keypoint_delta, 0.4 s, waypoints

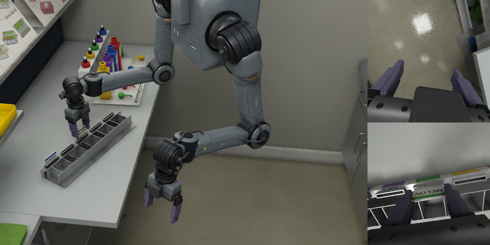R -416 1097 1416, 1 100 0, 51 0 86, 59. L -59 1017 910, -11 99 -13, -78 0 63, 94. Base. Camera 1183, 1 60 80, 100 -1 0

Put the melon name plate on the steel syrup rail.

R500508500504501509494501492 L500500500 B500500500
